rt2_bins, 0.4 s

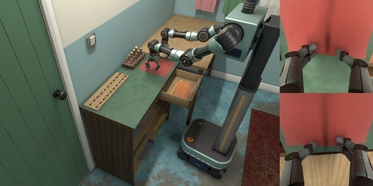R 634 -125 835, 3 2 -100, 99 13 3, 49, tips 0 -34 145, 12 33 147, -12 33 147. L 613 80 836, 5 -11 -99, -99 -14 -3, 49, tips 0 34 145, 12 -33 147, -12 -33 147. Base. Camera -121 1346 1828, 42 -62 -66, -82 -57 1

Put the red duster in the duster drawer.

0 129 128 119 126 129 128 155 128 128 128 128 128 128 128 128 128 128 128 119 135 130 128 155 128 128 128 128 128 128 128 128 128 128 128 128
